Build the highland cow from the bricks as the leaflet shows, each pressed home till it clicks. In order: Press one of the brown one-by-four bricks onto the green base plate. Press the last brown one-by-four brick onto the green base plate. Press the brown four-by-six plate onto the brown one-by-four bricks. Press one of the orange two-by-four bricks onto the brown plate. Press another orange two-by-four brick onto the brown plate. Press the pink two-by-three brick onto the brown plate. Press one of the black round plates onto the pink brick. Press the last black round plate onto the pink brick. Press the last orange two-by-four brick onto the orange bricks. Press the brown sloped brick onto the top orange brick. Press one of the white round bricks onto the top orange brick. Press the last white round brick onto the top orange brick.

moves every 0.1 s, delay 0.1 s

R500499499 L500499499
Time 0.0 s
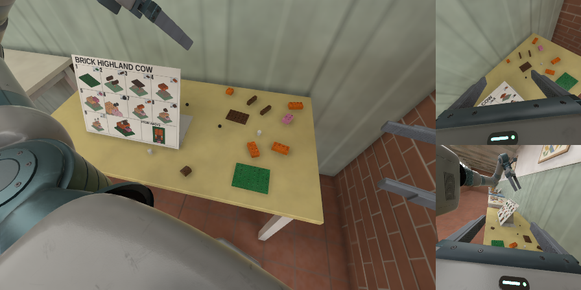C554 R579572299411507546545492589128e627625208 L471547373539573556568518429128e372542340 E532554

R500498499 L500497499
R500493499e500494501 L500493499e501494501
R500487499e500487500 L500486498e501487501
R500479499e500479500 L500479498e500479500
R500472498e501474501 L500472498e502475502
R500466498e503470503 L500466498e504472504
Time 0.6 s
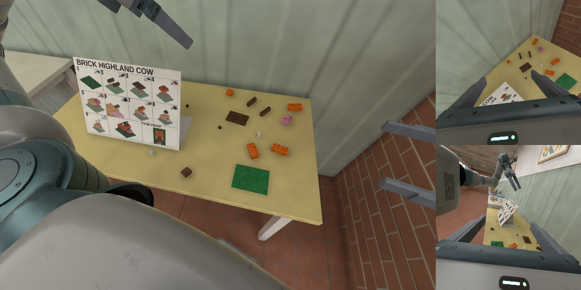C554 R579571299411507546545492589128e627625208 L471547373539573556568518429128e372542341 E532554

R500467499e502470503 L500467499e504472504
R500468499e501471502 L500468499e503472503
R500471499e500472501 L500470499e501472502
R500472498e499473500 L500472498e500472500
R500473498e499473500 L500472498e500472500
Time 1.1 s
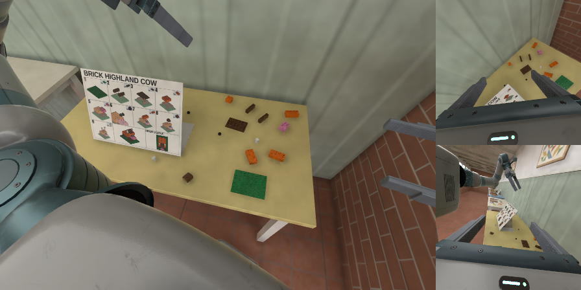C554 R579570299411507546545492589128e628623209 L471546373539573556568518429128e373541341 E532554

R500473498e499473500 L500472498e500473500
R500472499e500473501 L500471499e501473501
R500472499e500473501 L500472499e501474501
R500472499e500473501 L500472499e501473501
R500472499e500473501 L500472499e501473501
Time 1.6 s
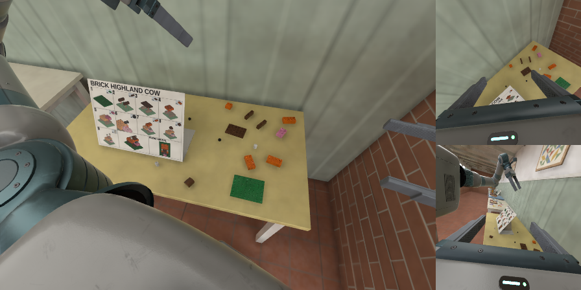C554 R579570299411507546545492589128e628624208 L471546373539573556568518429128e373542341 E532554

R500473499e500473501 L500472498e500473501
R500473499e500474501 L500473498e500474500
R500474498e499474500 L500473498e500474500
R500476498e498475499 L500475499e499474499
R500480498e497478498 L500480499e498476498
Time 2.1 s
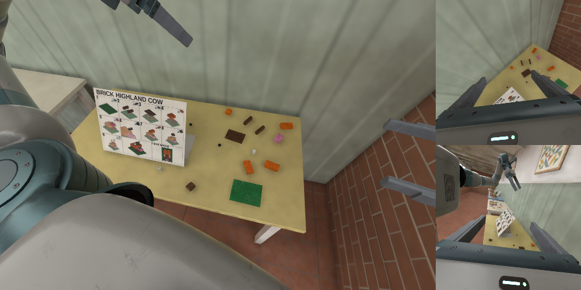C554 R579570299411507546545492589128e627623208 L471546373539573556568518429128e373541341 E532554

R500487499e497485499 L500487498e498484498
R500493499
hold
L500498499
hold
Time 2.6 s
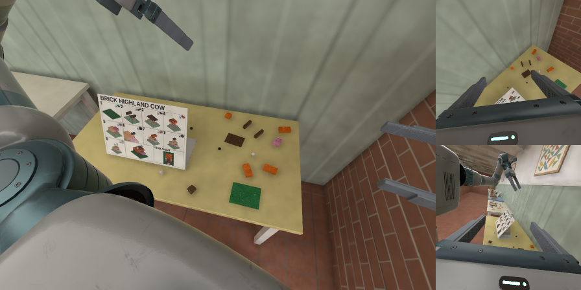C554 R579572299411507546545492589128e627626208 L471548373539573556568518429128e372542340 E532554

hold
hold
B500500502
B499500508
B497499518
B495498528
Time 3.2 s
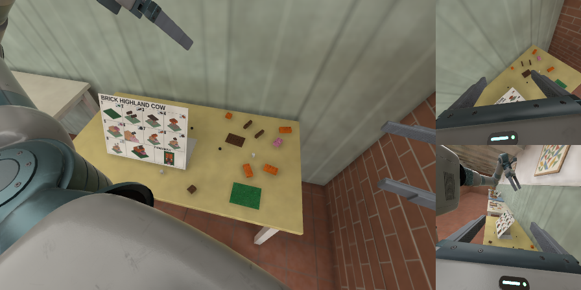C554 R579572299411507546545492589128e626625208 L471547373539573556568518429128e372542340 E532554

B494497537
B492497546
B491497554
B490496562
B489495568
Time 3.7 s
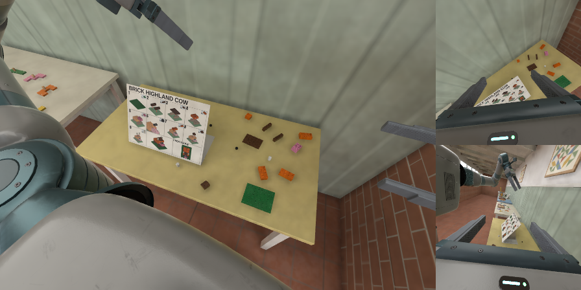C554 R579572299411507546545492589128e626625208 L470547373539573556568518429128e372542340 E532554

B488495574
B488495578
B487494581
B486494583
B486494585
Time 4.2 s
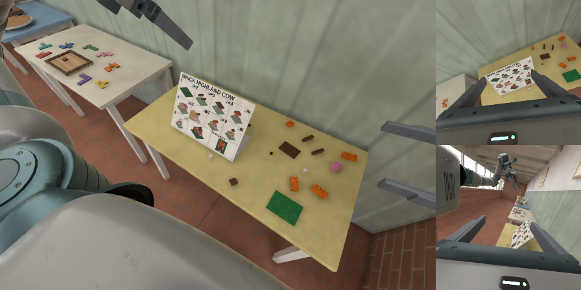C554 R579572299411507546545492589128e627625208 L471547373539573556568518429128e372542340 E532554

B487494585
B487494583
B487495580
B488495577
B488495573
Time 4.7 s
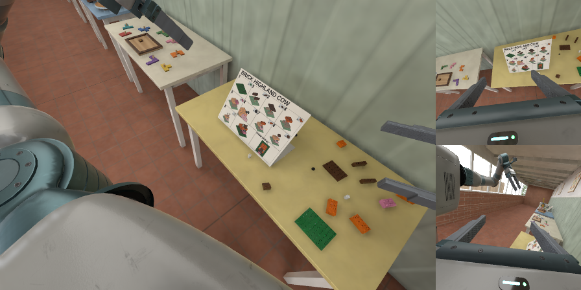C554 R579572299411507546545492589128e627625208 L471547373539573556568518429128e372542340 E532554

B489495567
B490496559
B492497552
B493498544
B495498535
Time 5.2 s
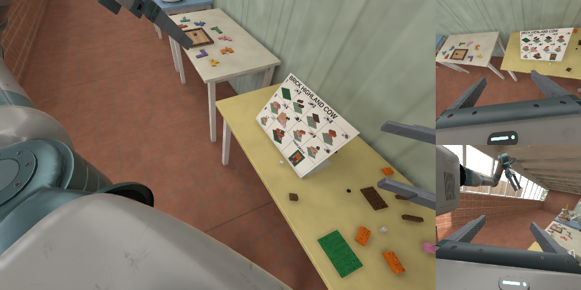C554 R579572299411507546545492589128e627625208 L471547373539573556568518429128e372542341 E532554

B496498525
B497499516
hold
hold
hold
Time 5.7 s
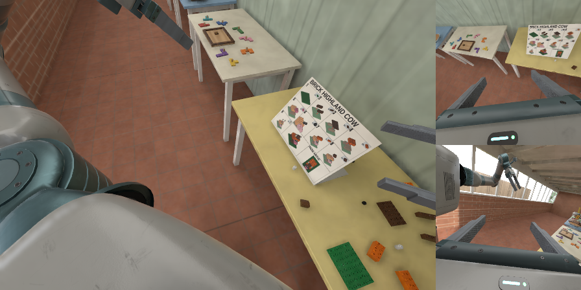C554 R579572299411507546545492589128e627625208 L471547373539573556568518429128e372542341 E532554

hold
hold
hold
E498500
E483500
E456501
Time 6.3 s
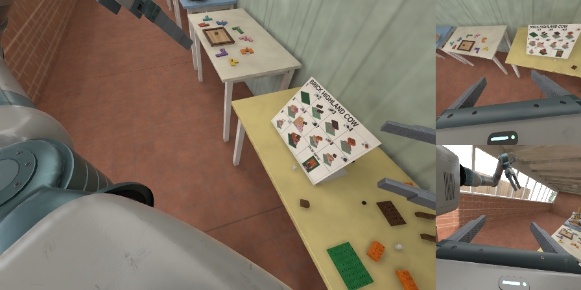C554 R579572299411507546545492589128e627625208 L470547373539573556568518429128e372542340 E532554

E423501
E391502
E365502
E348502
E342502
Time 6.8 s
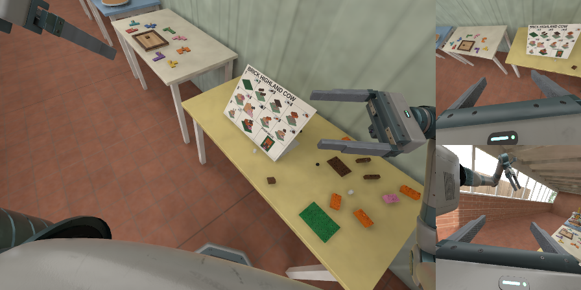C554 R538571329400507500499492600128e623625270 L408547344509573568593518468128e336542269 E505554

E348502
E364502
E390502
E424501
hold
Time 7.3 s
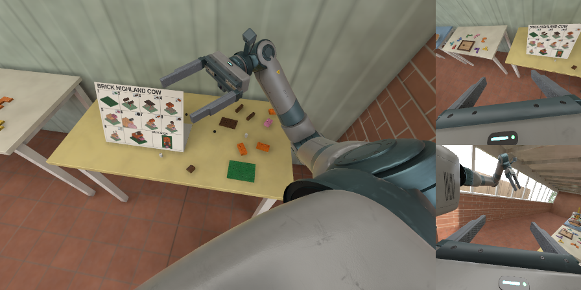C555 R464571331426507433433492574128e566625343 L357547255461573556590518538128e353542152 E463555

hold
hold
hold
hold
hold
hold
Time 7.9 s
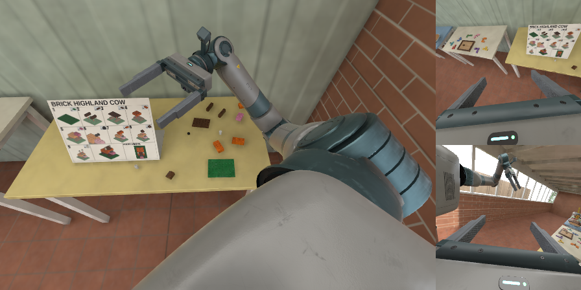C555 R454571327433507426426492567128e555625350 L355547241456573552586518547128e361542138 E457555

Re505496504
Re517486510
Re528476517
Re534468520
Re534465520
Re532464519
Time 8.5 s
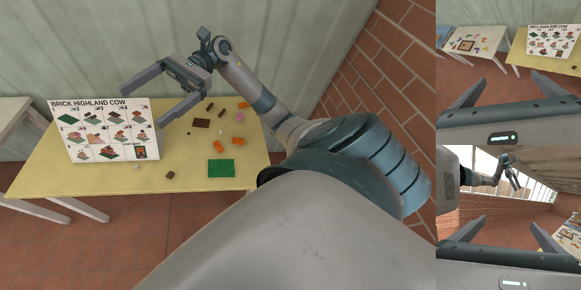C555 R454571326433507426426492566128e562619354 L355547241456573552586518547128e361542138 E457555

Re529463518
Re526463517
Re523462516
Re519466514
hold
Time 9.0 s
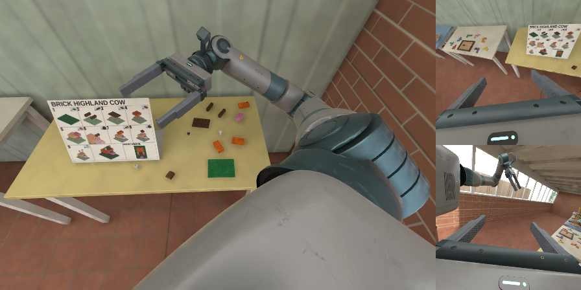C555 R454571327433507426426492566128e576601362 L355547241456573552586518547128e361542137 E457555

hold
hold
hold
R505507512501503499496
R510516527502507498492
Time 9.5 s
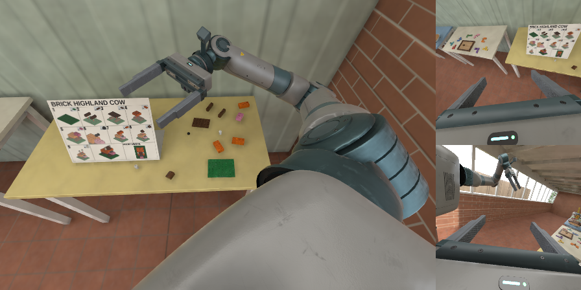C555 R454571327433507426426492567128e578598363 L355547241456573552586518547128e361542137 E457555

R515523543503511496500
R519525552504513495496
R520526557504515494500
R520526559504515494496e534478492
R520526559503515494500e531478492
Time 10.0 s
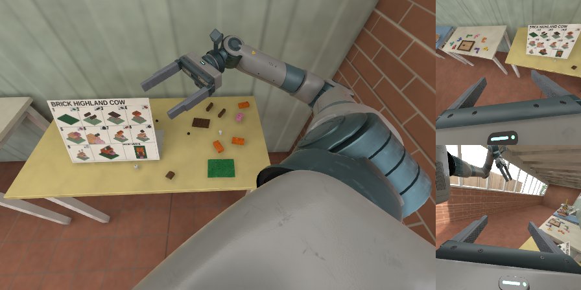C555 R459580343424513437436492576116e589593360 L355547241456573552586518547128e361542137 E457555

R520526560503515494496
R520526560503516494500
R520526560503516493496
R520527559502516493500
R519528559502515493496
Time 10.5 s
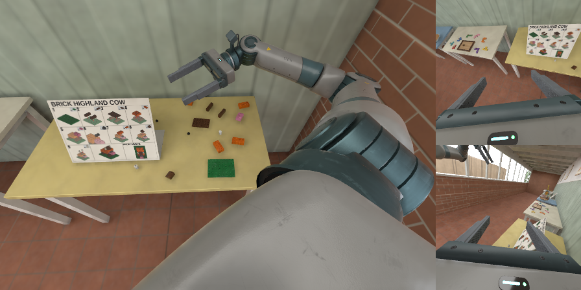C555 R467591368413522456453494588104e600585357 L355547241456573552586518547128e361542137 E457555

R519529559502515493500
R518530559502515493496
R518532558502516493500
R518533557501516493496
R518534557501516493500
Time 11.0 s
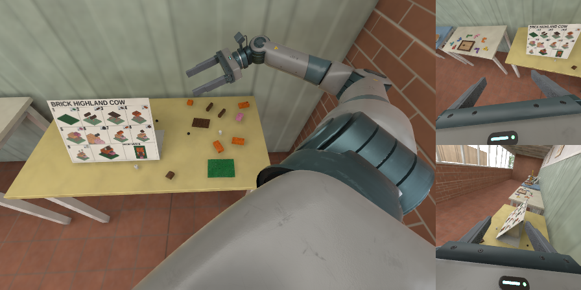C555 R475605395408533477475496597092e603582356 L355547241456573552586518547128e361542137 E457555

R517535556500516493496
R516538555500516493500
R515539554500516493496
R514541553500516493500
R513543552500516493496
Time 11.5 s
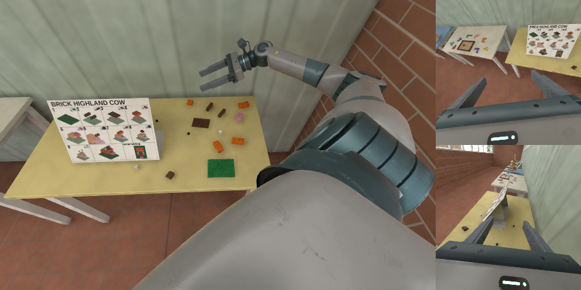C555 R482618416409541495494497600084e600585356 L355547241456573552586518547128e361542137 E457555

R511546550499516493500
R510549548499516493500
R508551545499517493500
R507554542498517493500
R504557537498516493500
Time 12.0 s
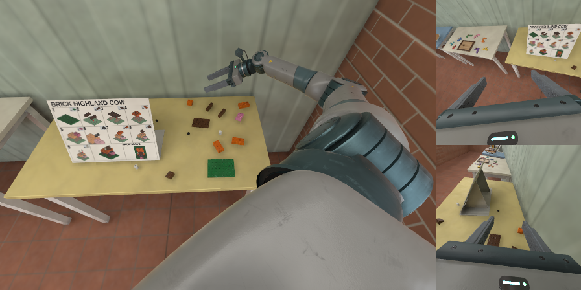C555 R487640439415550516518499598080e591593359 L355547241456573552586518547128e361542137 E457555

R502559533498516493500
R499561528498516493500
R497561523497516493500
R496557516497514494500
R495549511498512495500
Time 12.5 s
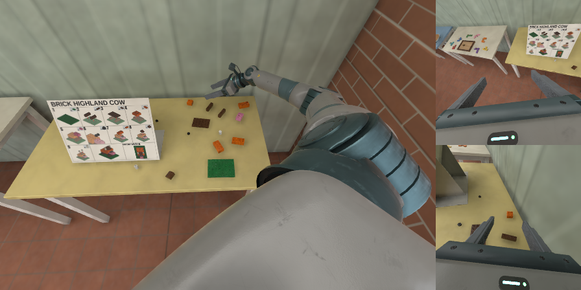C555 R487662451424557530537500593080e581601360 L355547241456573552586518547128e361542137 E457555

R495537506499509497500
R495523504
R496513502500502499500
R497506502
hold
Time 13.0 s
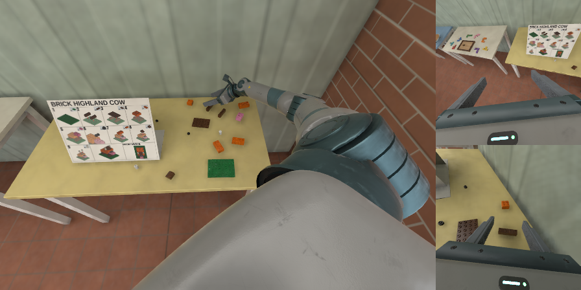C555 R485677454430561537547500588080e572606360 L355547241456573552586518547128e361542137 E457555

hold
hold
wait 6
R501498498
hold
hold
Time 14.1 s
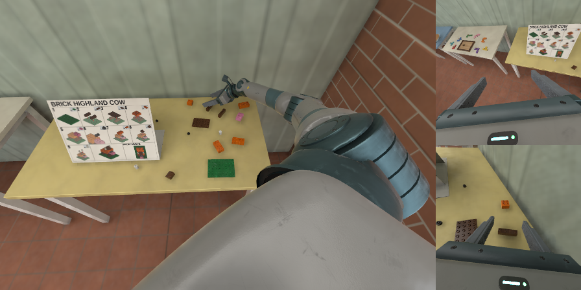C555 R485678455430562537547500588080e571607360 L355547241456573552586518547128e361542137 E457555

hold
R501507500
R502514502500499500500
R502521502
R501522501500499500494
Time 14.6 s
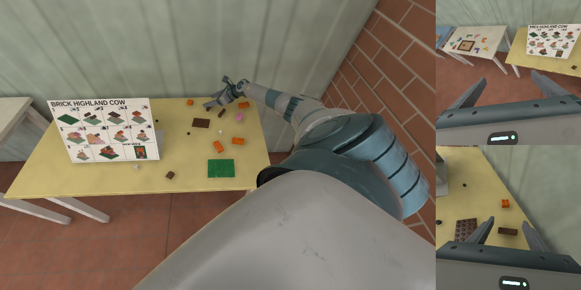C555 R485681455430562537547500588080e568609360 L355547241456573552586518547128e361542137 E457555

R501519500
R500515499
R500509499
hold
hold
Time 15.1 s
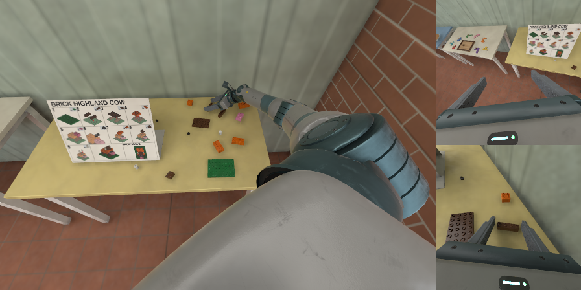C555 R485688455430562536546500589074e563612359 L355547241456573552586518547128e361542137 E457555

R501499499500501500494
hold
R501499499
hold
hold
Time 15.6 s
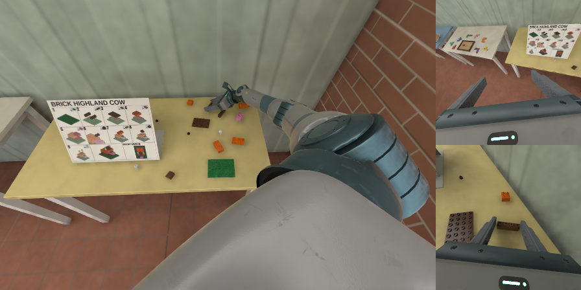C555 R485688455430562537547500588068e563612359 L355547241456573552586518547128e361542137 E457555

R500499499500500500460
R500499499500500500460
R500499499500500500490
R501498499500500500490
R501498499500500500490
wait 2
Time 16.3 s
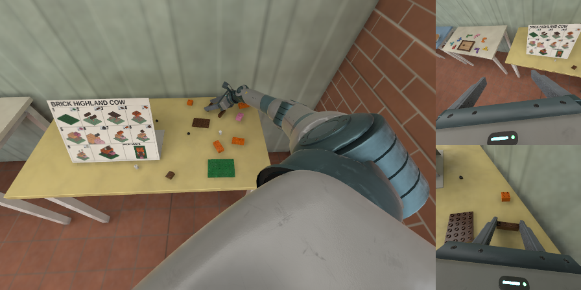C555 R485688455430562537547500588062e563612359 L355547241456573552586518547128e361542137 E457555

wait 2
R500486500
R501473497
R505462485501497500500
R509461468501494500500
R513467450500492501500
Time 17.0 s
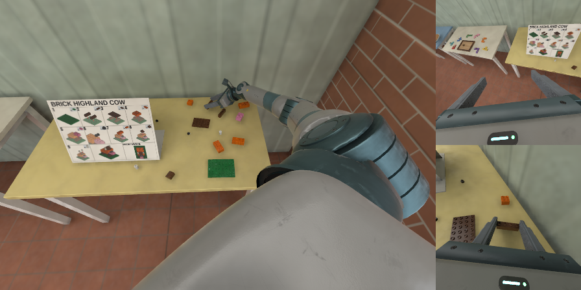C555 R486682454431562537547500588062e570609359 L355547241456573552586518547128e362542137 E457555

R515473439499491501500
R516480433499490501500
R516484431499489501500
R516488430499489501500
R517490429500490501500
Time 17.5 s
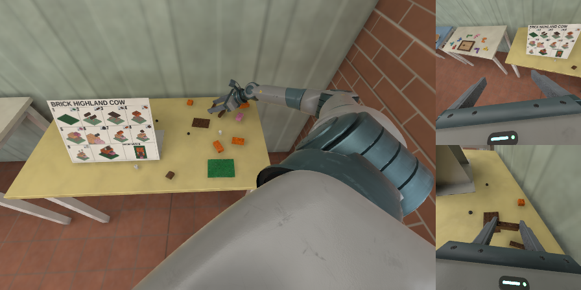C555 R492671429426562528535500594062e598594353 L355547241456573552586518547128e361542137 E457555

R517492429500490501500
R517494429500490500500
R517496429499489500500
R517498429499490500500
R516500429499490500500
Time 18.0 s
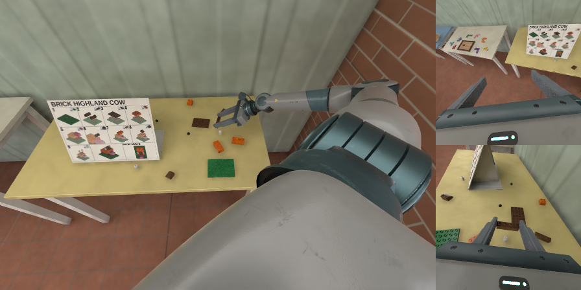C555 R498669403424562519523499597062e610584349 L355547241456573552586518547128e361542138 E457555

R516501430500490501500
R515503430500490501500
R515506430500490501500
R513509431500490500500
R511513434500491500500
